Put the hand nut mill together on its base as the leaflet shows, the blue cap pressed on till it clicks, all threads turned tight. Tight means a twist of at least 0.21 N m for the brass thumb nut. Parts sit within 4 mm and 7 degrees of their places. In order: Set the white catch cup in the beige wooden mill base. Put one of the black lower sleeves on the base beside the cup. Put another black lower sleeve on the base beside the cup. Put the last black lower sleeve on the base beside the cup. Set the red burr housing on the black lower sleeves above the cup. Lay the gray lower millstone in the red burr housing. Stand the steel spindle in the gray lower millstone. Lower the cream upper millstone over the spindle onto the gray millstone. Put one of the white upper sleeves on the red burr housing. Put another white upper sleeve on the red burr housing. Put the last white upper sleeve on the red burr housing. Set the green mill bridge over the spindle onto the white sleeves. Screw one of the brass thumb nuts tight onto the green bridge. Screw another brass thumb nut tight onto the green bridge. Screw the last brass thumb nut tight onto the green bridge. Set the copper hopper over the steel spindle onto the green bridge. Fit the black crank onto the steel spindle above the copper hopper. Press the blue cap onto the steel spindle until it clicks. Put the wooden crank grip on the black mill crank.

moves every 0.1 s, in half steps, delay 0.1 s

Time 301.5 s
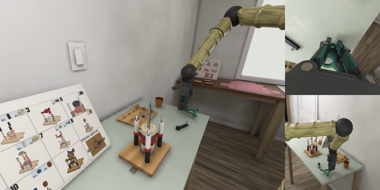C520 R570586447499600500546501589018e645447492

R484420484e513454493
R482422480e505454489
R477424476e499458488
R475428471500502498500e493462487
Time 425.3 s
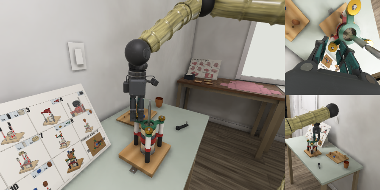C520 R497559367500600500518500402035e573445441

R500498498500546502500e500492496
R498498500502582500500
R498498500500600500500e497482488
R500498498500604500500
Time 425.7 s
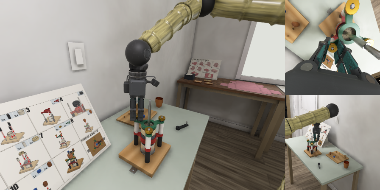C520 R498560367500600500497500400023e573444441

R500498498500604500500e497480486
R500498498500604500500
R500498498500600500500e497482486
R500498498500576500500
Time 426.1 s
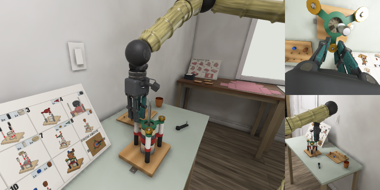C520 R498560367500600500427500432023e572439438

R500498498500548500500
R500498498500536500500
R498498498500534500500e500492496
R498498498500534500500
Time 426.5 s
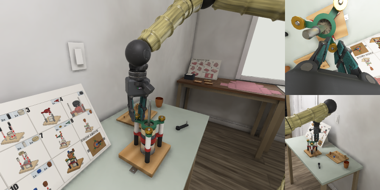C520 R498560367500600500405500470023e572436435

R500498498500538500500
R500498498500562500500e497488488
R500498498500590500500
R500498498500602500500e496476478
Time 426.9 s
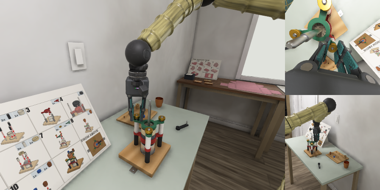C520 R498560367500600501400500505023e571434434

R500498498500602500500
R500498498500602500500e495472472
R500498496500604500500
R500498496500604500500e494470466
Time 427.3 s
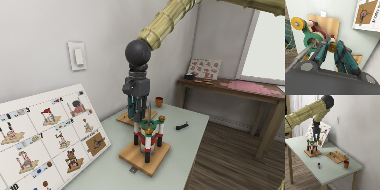C520 R498560367500600501432499574023e570429428

R500498496500604500500
R500498496500604500500e494470462
R500498496500602500500
R500498496500602500500
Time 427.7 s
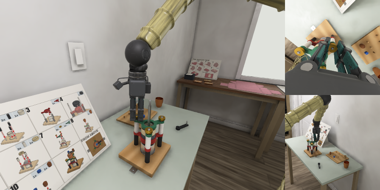C520 R498560367500600501505499600023e569422420

R500498496500602500500e493470450
R500498496500590500500
R500498496500568500512
R500498496500512500500
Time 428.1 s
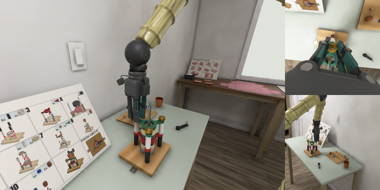C520 R498560367500600501572500570023e568415410

R500498496500454500500e503516528
R500500502500418500500
R500500504500402500500e506534552
R500500500500398500500
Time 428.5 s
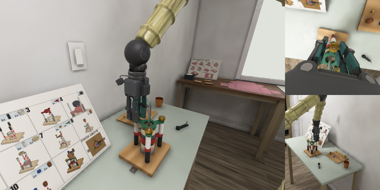C520 R497559367500600501555499584035e568417413

R500500498500398500500e505536548
R500500498500398500500
R502500502500396500500e506534540
R500500500500396500500
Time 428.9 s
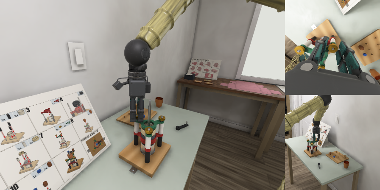C520 R497559367500600501480499598035e569424423

R500500500500398500500e506532534
R500498498500398500500
R502500500500396500500e507528529
R500500500500396502500
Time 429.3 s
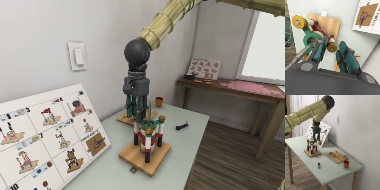C520 R497559367500600501416500555035e570431430

R500500500500398500500e507526523
R502500498500398500500
R502500500500396500500e506524521
R500498500500396500500
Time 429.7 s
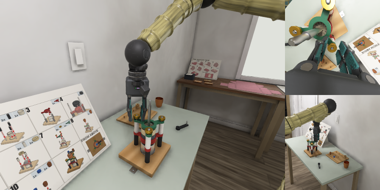C520 R497560367500600501402500479035e572437435

R500500500500396500500e504524518
R500500500500398500500
R500500498500398500500e504524516
R500498498500396502500
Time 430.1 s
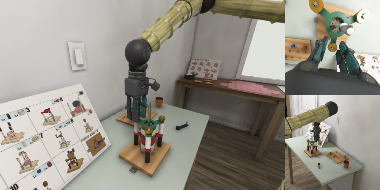C520 R497560367500600500446500416035e572441439

R502500500500398500500
R502500500500410500500e503516510
R500500498500428500500
R500500500500458500500
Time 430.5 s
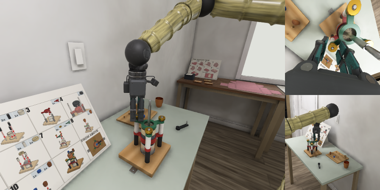C520 R498559367500600500518500402035e573445441

hold
R502498498500498500500
hold
R500498500500506500485
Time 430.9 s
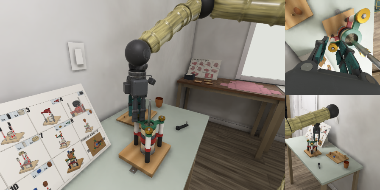C520 R498560367500600500536500407035e573446442

R500500500500532500500e500500500
R500500498500560500500
R500500500500584500500e497488492
R500500498500598500500
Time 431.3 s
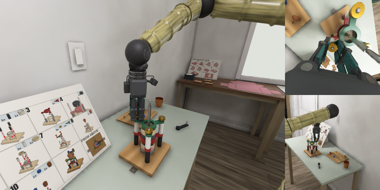C520 R498559367500600500513500401024e573445441

R500500500500602500496e495484487
R500500498500602500500
R500500498500604500500e497480486
R500500498500604500500
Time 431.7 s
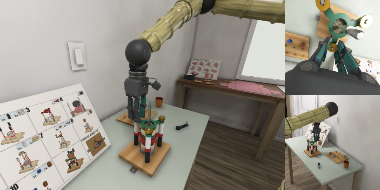C520 R498559367500600500441500419024e572441439

R500500498500604498500e497482486
R498500498500602498500
R500500498500602500500e496478482
R500500498500604500500
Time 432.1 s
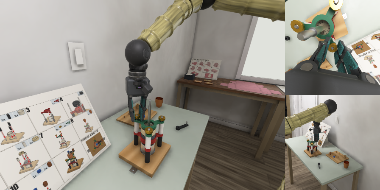C520 R498560367500600500401500484024e572437436

R500500498500604500500e496474478
R500500498500604498500
R500500498500604498500e493472471
R500500498500602500500
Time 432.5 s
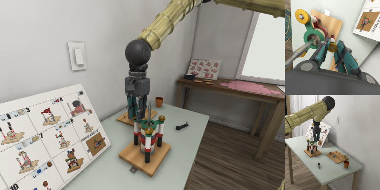C520 R498560367500600500420500560024e571431431

R500500496500602500500e495472468
R500498496500604498500
R500500496500604498500e494468460
R500500496500604500500
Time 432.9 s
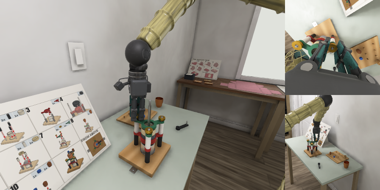C520 R498560367500600499486500599023e570424424

R500500496500602500500e493466454
R500500496500600498500
R500500496500590498500e495472454
R500498496500568500511
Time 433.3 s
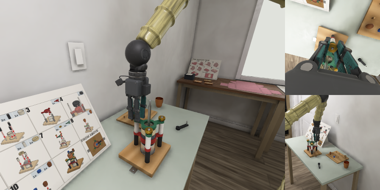C520 R498560367500600499559501580023e568417414

R500498496500512500500e499496492
R500498496502454500500e501518526
R500500500500418500500
R500500502500404500500
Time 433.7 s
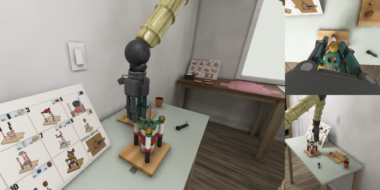C520 R497559367500600500568500573035e568416412

R500500502500398502500e505536548
R500500498500396502500
R502500500500396500500e506534542
R500500502500398500500
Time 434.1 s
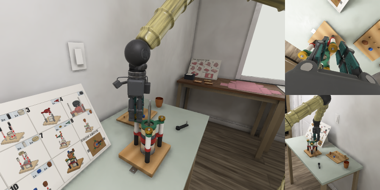C520 R497559367500600500499500600035e569423422

R500500500500398502500e506534536
R500500498500396502500
R502498500500396500500e505530530
R502500500500398500500
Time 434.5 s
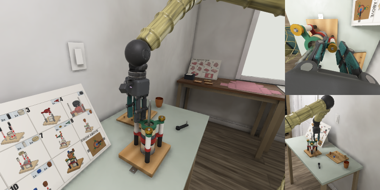C520 R497560367500600500428500570035e571430430

R500500500500398502500e505528524
R500500500500396500500
R500500500500396500500e504526520
R500498498500398502500
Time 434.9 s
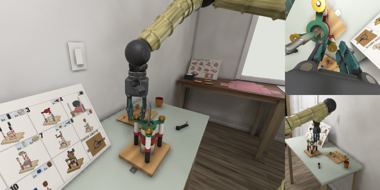C520 R498560367500600500400500498035e571436435

R502500498500398502500e504524518
R500498500500396500500
R500500500500396500500e506522517
R500500500500396502500
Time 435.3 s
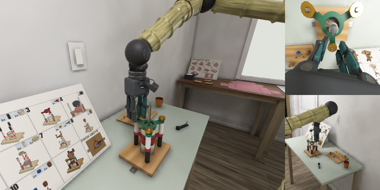C520 R498559367500600500431500428035e572441439

R500500500500398502500e503518512
R502498498500400500500
R502500498500410500500e503516510
R500500500500432500485
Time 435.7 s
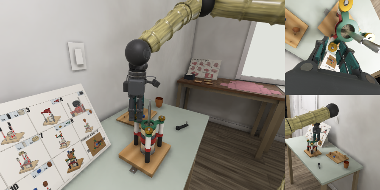C520 R498559367500600500502500400035e573445441

R500500500500488500500
R500498498500546500500e497494494
R500498500500582500500
R500498500500598500500e499486494
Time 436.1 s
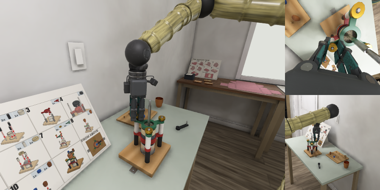C520 R498560367500600500514500401024e573445442

R500498500500602500500
R500498498500604500500e497482488
R500498498500604498500
R500498498500598498500e497480486
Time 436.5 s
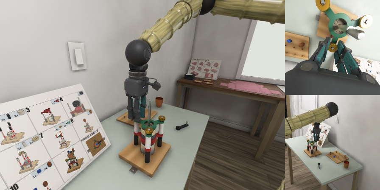C520 R498560367499600500441499419024e573442440

R500498498500574500500
R500498498500548500500
R500498498500536500500e497496494
R500498498500534500500
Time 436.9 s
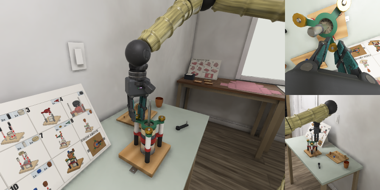C520 R498560367500600500407500464024e572438437

R500498498500534500500
R500498498500540500500
R500498498500564500500e497488488
R500498498500588498500
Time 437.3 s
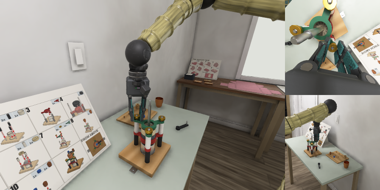C520 R498560367500600500400500491024e572436436

R500498498500600498500e493476477
R500498498500604498500e496474478
R500498496500604500500
R500498496500598500500e495474474
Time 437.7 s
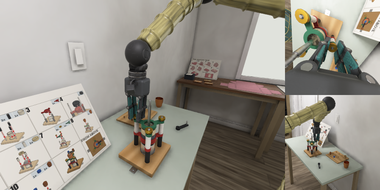C520 R498560367500600500420500559023e571432431

R500498496500574500500
R500498498500548500500
R500498498500536500500
R500498498500534500500
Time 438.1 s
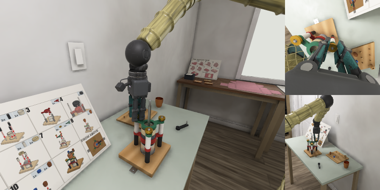C520 R498560367500600500465500594023e570427427

R500498496500534500500e497494490
R500498496500538498500
R500498496500562498500
R500498496500590500500e494472464
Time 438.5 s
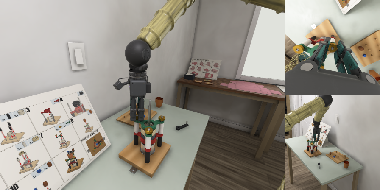C520 R498560367500600500492500600023e570425424

R500498496500602500500
R500498496500596500500
R500498496500568500500e496476466
R500498496500540500500
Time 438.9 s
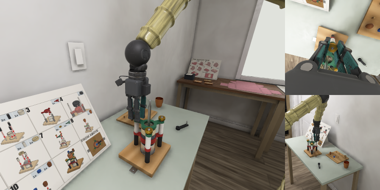C520 R498560367500600500559500581023e569418415

R500498496500528500500
R500498496500524500500
R500498496500522500500
R500498496500522500500
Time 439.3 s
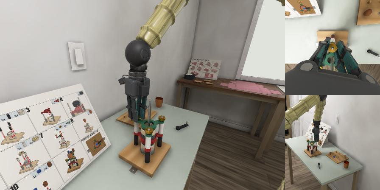C520 R498560367500600500578500563023e568415411

hold
R500498496500504500500
hold
hold
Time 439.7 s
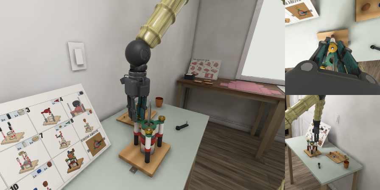C520 R498560368500600500584500554023e568414409

R500500498500500500500
hold
hold
hold
R500498496500466500512
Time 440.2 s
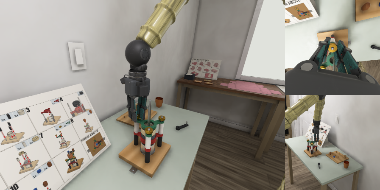C520 R498560368500600500584500554023e568414409

R499498494500434500500e504522536
R500498498500414500500
R500500502500402500500e506536552
R500500500500396500500
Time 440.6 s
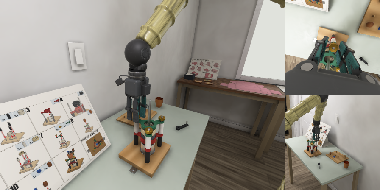C520 R497559367500600500547500588036e569418415

R500500500500396500500e505536544
R502500500500398500500
R500500500500398502500e506532538
R500500500500396502500
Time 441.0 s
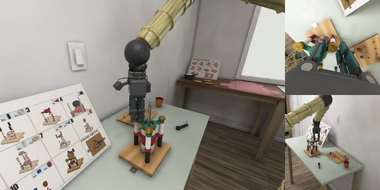C520 R497559367500600500470500595035e570425425

R500500500500396500500e505532532
R500500500500398500500
R502500500500398500500e505530526
R500498498500396502500
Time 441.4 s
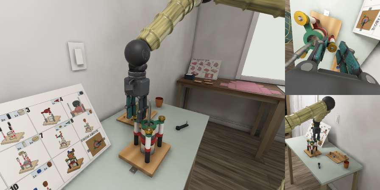C520 R497559367500600500411500546035e571432431

R502500500500396502500e504526522
R500500500500398502500
R500500500500398500500e504524518
R502500498502396500500
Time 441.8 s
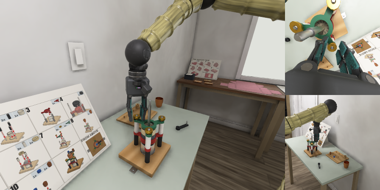C520 R497560367499600500405499469035e572437436

R500500500502396502500e504524516
R500498498500398500500
R502500500500398500500e503522514
R500498500500396500500
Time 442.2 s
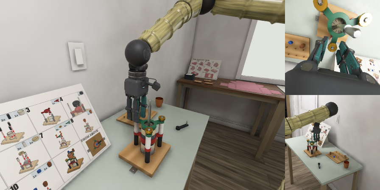C520 R497559367500600500455500411036e572442439

R500500500500398500500e505518513
R500500498500410502500
R502500500500432500484
R500498498500488500500e503504506
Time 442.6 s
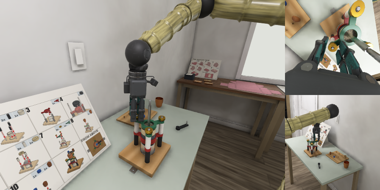C520 R497560367499600500524500403035e573446442

R500498498500546500500
R500500498500582500500
R498500498500598500500e497486490
R498500498500604500500
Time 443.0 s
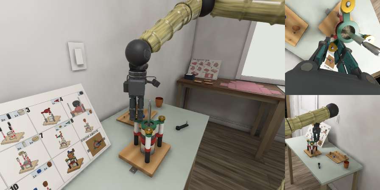C520 R498559367499600500487500401024e573444441

R498500498500606500500e497482488
R498500498500606500500
R498500498500604500500e497480486
R498500498500604500500
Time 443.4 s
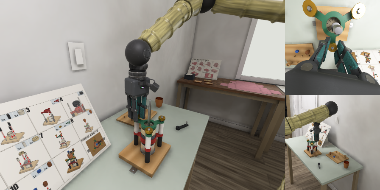C520 R498559367500600500421500439024e572441439

R498500498500606500500e496480484
R498500498500606500500
R498500498500604500500
R498500498500604500500e496474478
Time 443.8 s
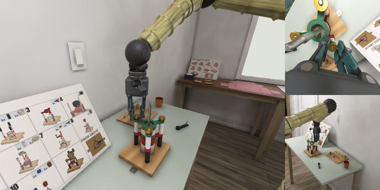C520 R498560367500600500401500514024e571436435

R498500496500606500500
R498500496500606500500e495472474
R500500496500604500500
R500500496500604500500e495472472
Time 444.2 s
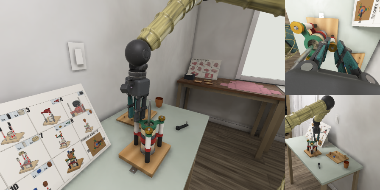C520 R498560367500600500440500580023e570430430

R500500496500604500500
R500500496498606500500
R500500496498606500500e494468460
R500500496500604498500
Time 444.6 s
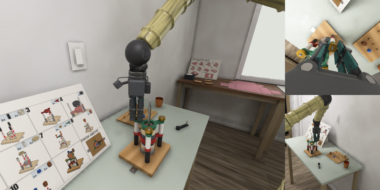C520 R498560367500600500515500599023e569423423

R500500496500602498500e493470454
R499500494500592500500
R499498494500574500511
R500498498500496500500e500502502
